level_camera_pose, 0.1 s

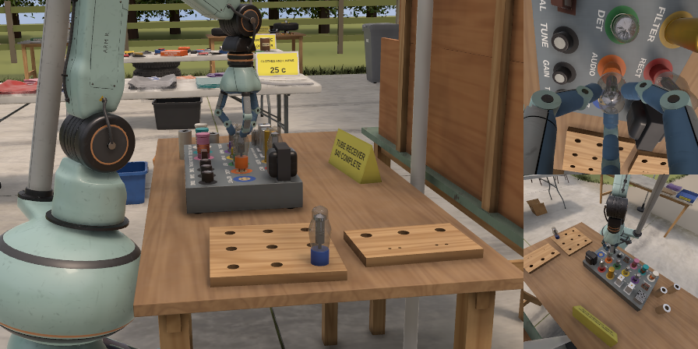R -55 294 1510, -2 100 0, 98 2 -18, 25, tips 0 -20 145, 19 11 145, -17 10 145. Base. Camera 459, 0 26 97, 100 2 0
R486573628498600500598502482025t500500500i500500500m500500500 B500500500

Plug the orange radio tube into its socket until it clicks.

R486574628498600500598502482010t500511495i487492493m513493493
